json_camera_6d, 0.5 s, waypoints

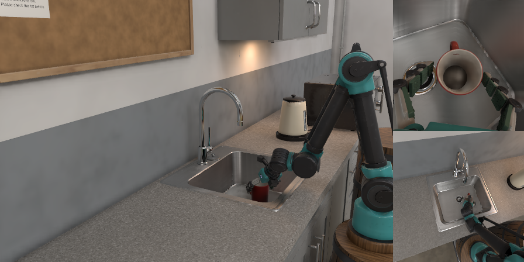R 287 260 1655, -17 57 80, 95 -11 28, 104. Camera 782, -3 -96 -28
{"arm": {"position": [0.287, 0.260, 1.655], "rotation": [-0.253, -0.814, 0.523, 0.952, -0.113, 0.284], "gripper": 0.104}}

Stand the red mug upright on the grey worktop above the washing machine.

{"arm": {"position": [0.287, 0.260, 1.654], "rotation": [-0.252, -0.813, 0.525, 0.952, -0.112, 0.284], "gripper": 0.060}}
